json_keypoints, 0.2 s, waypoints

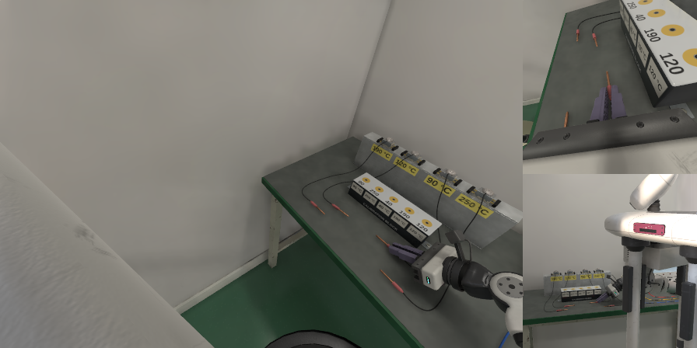R 691 -96 15, 34 76 -55, 92 -39 1, 7. Base. Camera 236 47 578, 60 41 -68, 56 -83 0
{"arm": {"points": [651.2, -186.9, 81.6, 679.0, -90.2, 14.9, 704.0, -100.9, 15.2]}, "base": [0.0, 0.0, 0.000]}

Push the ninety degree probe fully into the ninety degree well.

{"arm": {"points": [649.6, -180.6, 111.6, 678.1, -88.3, 39.7, 696.8, -95.4, 40.9]}}
